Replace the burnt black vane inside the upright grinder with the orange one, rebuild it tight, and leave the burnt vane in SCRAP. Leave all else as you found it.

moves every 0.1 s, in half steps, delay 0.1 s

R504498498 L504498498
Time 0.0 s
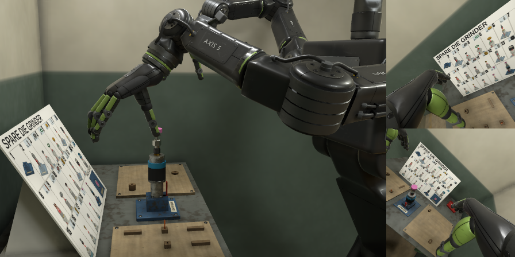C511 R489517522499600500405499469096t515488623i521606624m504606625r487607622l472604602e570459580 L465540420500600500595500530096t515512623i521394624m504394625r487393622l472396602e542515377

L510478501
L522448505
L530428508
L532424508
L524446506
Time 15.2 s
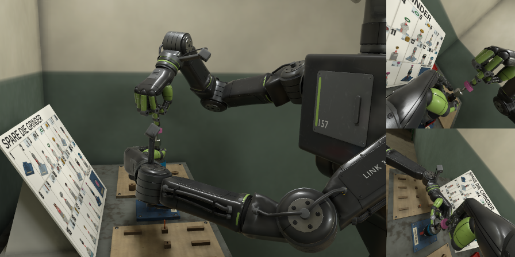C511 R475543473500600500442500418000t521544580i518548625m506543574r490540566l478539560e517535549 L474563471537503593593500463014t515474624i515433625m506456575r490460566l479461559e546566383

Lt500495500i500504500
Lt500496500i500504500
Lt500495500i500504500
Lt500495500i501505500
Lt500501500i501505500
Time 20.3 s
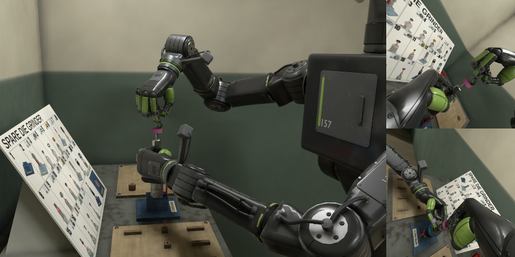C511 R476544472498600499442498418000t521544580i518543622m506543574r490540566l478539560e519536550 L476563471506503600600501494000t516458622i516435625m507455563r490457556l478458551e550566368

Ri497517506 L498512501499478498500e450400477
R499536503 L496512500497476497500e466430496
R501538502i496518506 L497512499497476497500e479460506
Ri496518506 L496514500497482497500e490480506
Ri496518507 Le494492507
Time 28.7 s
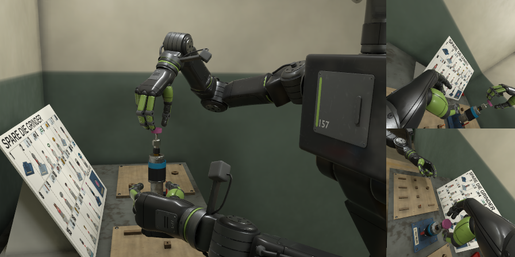C511 R475544473500600500442500418032t516525623i524573625m506573624r490540565l479540559e517536549 L480564410483500599599500517024t515481624i515426625m507457574r490460566l479461559e582571338

R500512496t499500502i500497501m500496501r500500501l500499501
Rt499502501
Rt500503500i500496500m500495500
Rt500505500i500494500m500495500
Rt500505500i500494500m500495500
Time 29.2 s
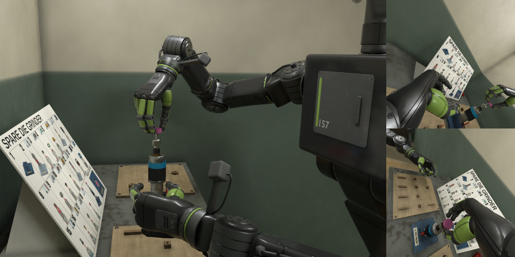C511 R475546472500600500442500418025t515527624i524568626m506567625r490540566l479539560e518537550 L480564410483500599599500517024t515481624i515426625m507457574r490460566l479461559e582571338

Rt500499500i500495500m500498500
Rt500504499i500498499m500498499
Rt501512496i499495498m500495497r500500498l500501498
Rt502520494i499493498m500492497r500500497l501500497
Ri499492498r500500497l501500497
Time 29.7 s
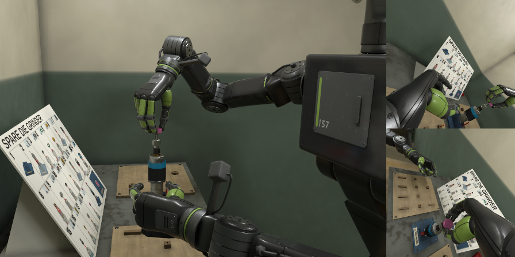C511 R475546472500600500442500418020t515529624i524564625m507565625r490540565l479539559e518537550 L480564410483500599599500517024t515481624i515426625m507457574r490460566l479461559e582571338

Rt501517495r500500497l501501497
Rt501516495r500500497l501500497
R502498499r500500497l500500498
R502500499500498500500m499492497r500500497l500500498
R502500499499468498500
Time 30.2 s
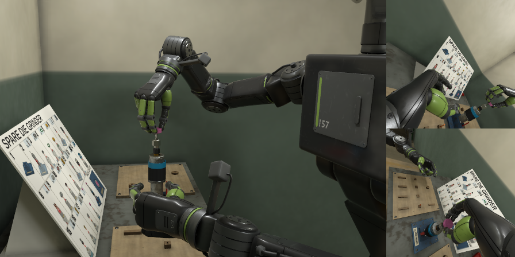C511 R475546472500600500442500418019t515530624i524564625m507565625r490540560l479539554e518537550 L480564410483500599599500517024t515481624i515426625m507457574r490460566l479461559e582571338

R504502499499428498500r500501497l500501498
R502502499500408500500t502518494i498491497m500491496l500501498
R502502499500404500500t502519494
R504502499499402498500r499501499l500501499
R504502499499402498500t501519494m500491497e457484446
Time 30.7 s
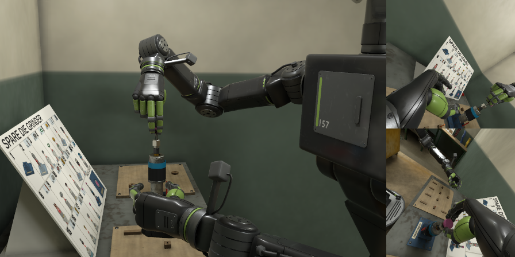C511 R475546472500600500511500401019t516530624i524564625m506564625r490541557l479541552e513539543 L480564410483500599599500517024t515481624i515426625m507457574r490460566l479461559e582571338

R503502497500402500500e459452456
R504502499500404500500t501516495i499492498m500493498r500501499e462440459
R504502500500436500500t500507498i500497499m500497499e475458471
R503502501500476500500t500499500i500501500m500501500r500499500
Rt500497500i500503500m500503500r500499501
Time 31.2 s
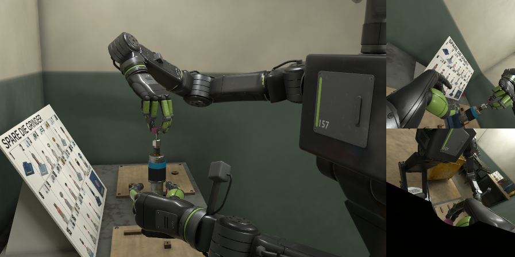C511 R475546472500600499576500434020t516530624i524565625m506565625r490542556l478541551e503529532 L480564410483500599599500517024t515481624i515426625m507457574r490460566l479461559e582571338

R504502500502500499500t500496500i499505500m500504500
R504500499t500492500i500508500m500508500r500500502l501498502
Ri500506500m500506500r500499506l501498505
Rr500499504l500499505
R502498499500504500500t499498500r500500503l500500503
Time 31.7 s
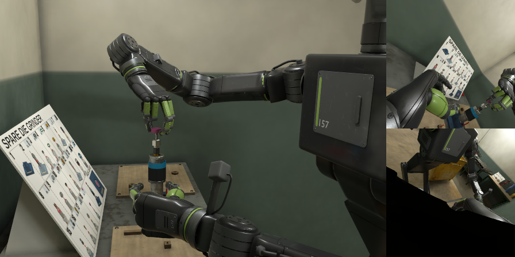C511 R475547472500600500576500435037t516521624i524573625m506573625r490540561l479539555e503529531 L480564410483500599599500517024t515481624i515426625m507457574r490460566l479461559e582571338

R503498501501538502500r500500502l500500502e516484535
R503496501501582502500
R505496502500604500500r500500502l500500502
R504496500500610500500r500500502
R502494499501608502500r500500502l500500502
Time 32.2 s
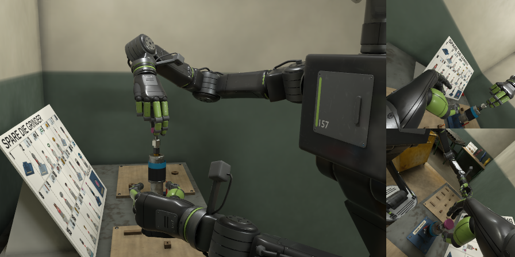C511 R475547472500600501525500403038t515520624i524573625m506574625r490540564l478539558e510527543 L480564410483500599599500517024t515481624i515426625m507457574r490460566l479461559e582571338

R501496497501606502500r500500502
R503496497498604501500l501500501
R504496499498602501500
R504496499501600502500
R503496497501600502500
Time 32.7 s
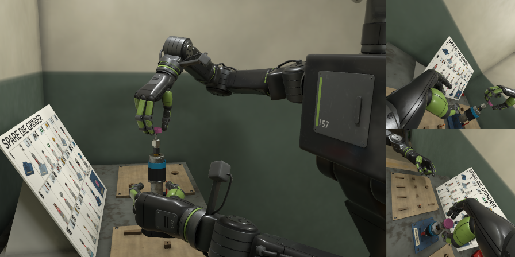C511 R475546472500600500432500426038t515520624i524573625m506574625r490540566l479539560e521524555 L480564410483500599599500517024t515481624i515426625m507457574r490460566l479461559e582571338

R501496497500602500500e458492461
R501494497500606500500
R502494499503592501500
R504496499503550501500
hold
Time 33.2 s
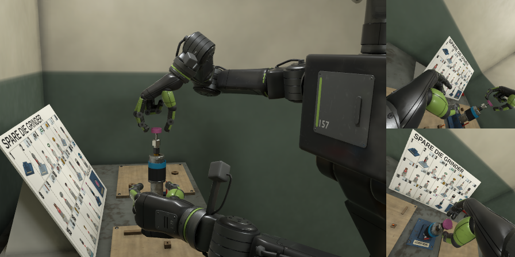C511 R475546472499600499400499505038t515520624i524573625m506574625r490540566l479539560e511523544 L480564410483500599599500517024t515481624i515426625m507457574r490460566l479461559e582571338

hold
Rt500505500i500495500m500495500
hold
Ri500495500m500495500
Rt500504500i500495500m500495500
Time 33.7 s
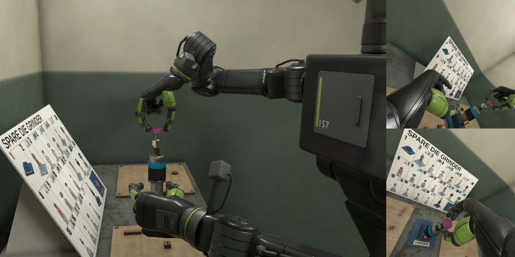C511 R475546472500600500400500508030t515524624i524569625m506569625r490540566l479539560e509523543 L480564410483500599599500517024t515481624i515426625m507457574r490460566l479461559e582571338

Ri500495500m500496500
Rt500503500i500495500m500495500
Rt500504500i500495500m500495500
Rt500499500i499500500m500495500
Rt500506499i499497499m500498499r500500499l500500499
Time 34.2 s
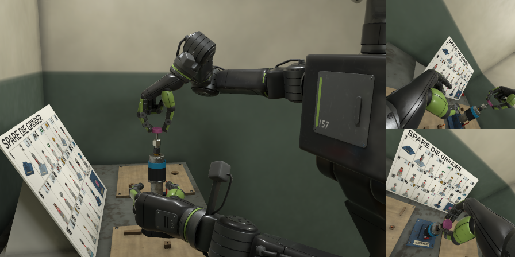C511 R475546472500600500400500508022t515526625i524563626m506563626r490540566l479539560e509523543 L480564410483500599599500517024t515481624i515426625m507457574r490460566l479461559e582571338

Rt501514496i499494498m500496497r500500497l500500497
Rt502522493i499491497m500493496
R502500499t502520494i499490497r500500497l501500497e501494502
R502502499500484500500i499489497m499491497r500500497
R504502500499440498500r500500497l501501498
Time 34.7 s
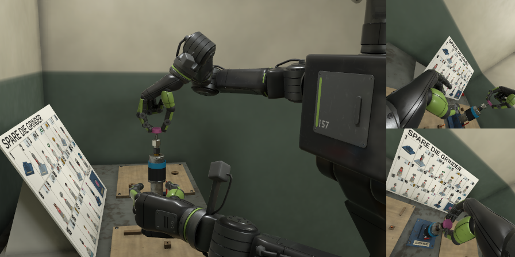C511 R475546472500600500400500506019t515529624i524563625m507563625r490540563l479539556e509522543 L480564410483500599599500517024t515481624i515426625m507457574r490460566l479461559e582571338

R504502500499406498500r500500497l500500498
R503504503500398500500
R501504502498398501500r500501497l500500498
R502504499497398499500
R502504499497400499500
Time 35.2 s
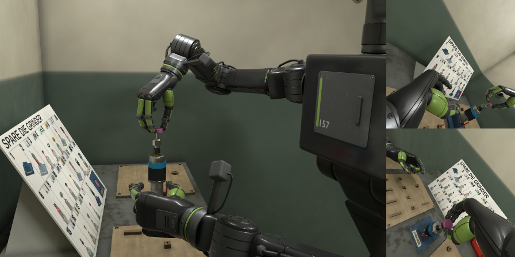C511 R475546472500600501430500428019t515529624i525562625m506562625r490541558l479540553e520522555 L480564410483500599599500517024t515481624i515426625m507457574r490460566l479461559e582571338

R502506499497398499500r499501498l500501498
R502506499499394498500e465514467
R503506501500392500500
R502506499500390500500r500502499l500501499
R504508499499388498500
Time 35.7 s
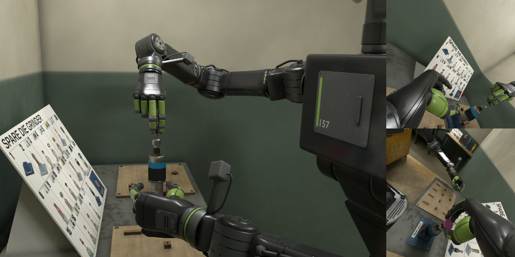C511 R475546472499600500521500402018t515529624i525562625m506562625r490542556l478541551e514525548 L480564410483500599599500517024t515481624i515426625m507457574r490460566l479461559e582571338

R504508499499392498500t502516495i498491497m500493497e443500417
R502508499501426497500t501507499i499496499m500497499r500499500e464492443
R503506501502470499500t500499500i500501500m500501500l500499501e487494477
Rt499497500i500503500m500503500
Rt499496500i500505500m500505500
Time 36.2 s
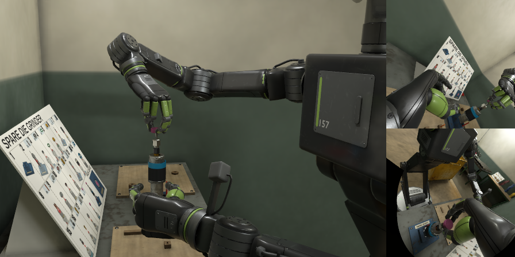C511 R475547472500600499576500435021t516527624i525563626m506563625r490542556l478541551e503525533 L480564410483500599599500517024t515481624i515426625m507457574r490460566l479461559e582571338

Rt499492500i500511500m500510501r500499502l501499502
Rt500495500i499509500r500499506l501499505
Ri499505500m501505500r500499505l501499505
Rl500499503
Rr500500502l500500502
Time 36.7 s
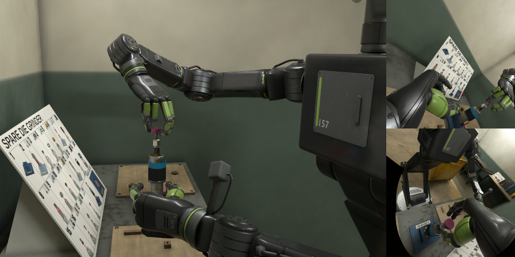C511 R475547472500600500576500435038t515520624i524574626m506573625r490541561l478539556e503525533 L480564410483500599599500517024t515481624i515426625m507457574r490460566l479461559e582571338

R504498499500502500500r500500502
R504498499500538500500r500500502l501500502
R502496499501582502500r500500502
R503494503501604502500r500500502l500500502
R505494502500610500500r500500502l500500501
R503494501500608500500e556480564
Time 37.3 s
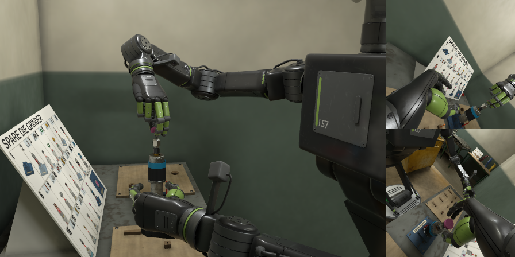C511 R475547472500600501535501406038t515520624i524574626m507573625r490541564l479539559e511526544 L480564410483500599599500517024t515481624i515426625m507457574r490460566l479461559e582570338

R501496497500606500500
R503496497499604503500
R503496497499602503500
R504494499500600500500
R502494499500600500500
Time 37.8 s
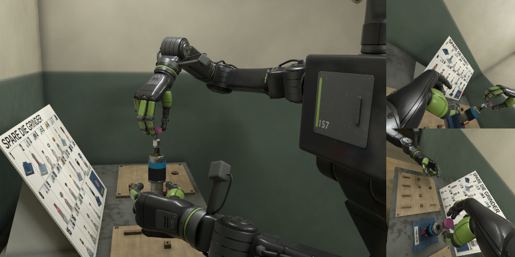C511 R475547472500600500439500420038t515520624i524574626m507573625r490540566l478539559e522521556 L480564410483500599599500517024t515481624i515426625m507457574r490460566l479461559e582571338

R501496497501600502500
R503494497503604501500
R503494497503592501500e441492438
R501496497501552502500
hold
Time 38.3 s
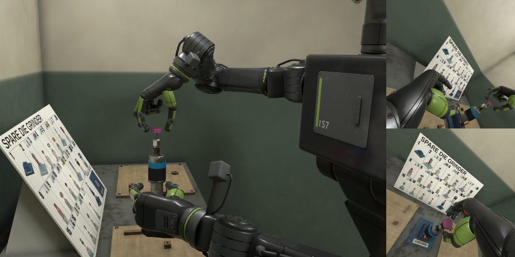C511 R475546472500600499400500501038t515520624i524574626m507573625r490540566l479539559e511520545 L480564410483500599599500517024t515481624i515426625m507457574r490460566l479461559e582571338

R505498502
hold
hold
Rt500503500i500496500m500497500
Rt500504500i500495500m500496500
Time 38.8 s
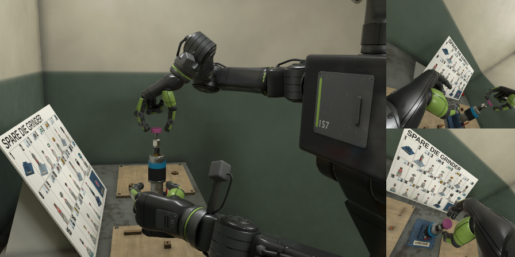C511 R475546472499600499400499508038t515520624i524574626m507573625r490540566l478539559e510520544 L480564410483500599599500517024t515481624i515426625m507457574r490460566l479461559e582571338

Rt500504500i500494500m500496500
Rt500504500i500494500m500496500
Ri500494500m500496500
Rt500503500i500494499m500496500
Rt500503500i500494499m500496500
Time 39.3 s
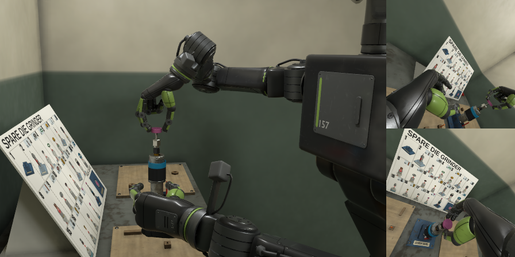C511 R475546472499600500400500508025t515526624i524565626m507567625r490540566l478539559e510520543 L480564410483500599599500517024t515481624i515426625m507457574r490460566l479461559e582571338

Rt500499500i500499500m500496500
Rm500496500
Rm500496500
Rt500503500i500498500m499500500
Rt501512498i499495499m500497499r500500499l500500499
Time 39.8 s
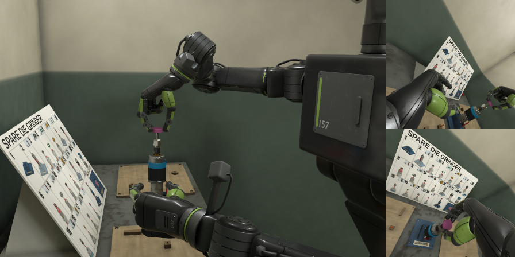C511 R475546472499600500400500508023t515524624i524563626m507562625r490540566l478539559e510520543 L480564410483500599599500517024t515481624i515426625m507457574r490460566l479461559e582571338

R502502499500498500500t501514497i499494498m500496498r500500497l501500497
R502502499499462498500t501513497i499493498m500495498
R504502500501418497500t501514496i499492497m499493497r500500497l501501497
R505502502500400500500t501516496i498491497r500500497
R503502503498398501500t501518495i498490497m500492497l500500498
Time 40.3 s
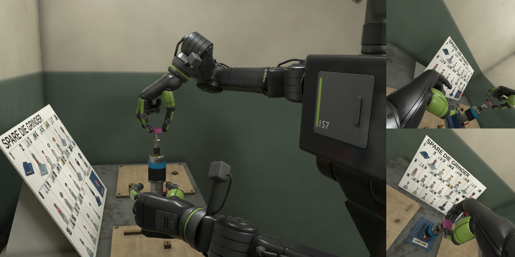C511 R475546472501600500402501478019t515527624i524562625m506562625r490540562l479539556e515521549 L480564410483500599599500517024t515481624i515426625m507457574r490460566l479461559e582571338

R501504502497398499500r500500497l500500498
R500504500497398499500l500500498
R502504499497400499500r500501497l500501498
R502506499500398500500e473506476
R503506501500394500500
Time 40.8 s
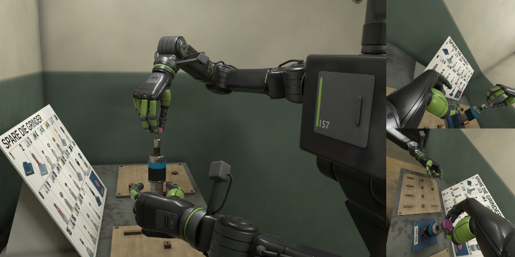C511 R475546472500600500462500407019t515527624i524562625m506562625r490541558l479540553e520523555 L480564410483500599599500517024t515481624i515426625m507457574r490460566l479461559e582571338

R503506501499392498500r499501499l500501499
R504506499499390498500
R504508499499388498500
R503506501499404498500t500511497i499494498m500495498
R503506501502448499500t500502500i500499500m500499500
